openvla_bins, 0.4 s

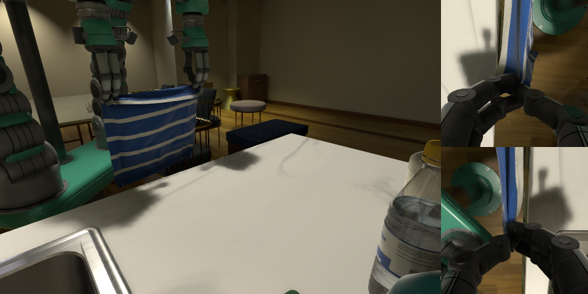R -257 -125 542, 2 94 35, 67 25 -70, 0, tips 0 -2 146, 12 0 145, -12 7 147. L -71 -188 698, 2 94 35, -67 -25 70, 0, tips 0 6 144, 12 -4 147, -12 3 143. Camera 1211, -2 -94 -35

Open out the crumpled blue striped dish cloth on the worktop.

128 128 128 128 129 128 0 128 128 128 128 128 128 128 128 128 128 128 128 128 128 128 0 128 128 128 128 128 128 128 128 128
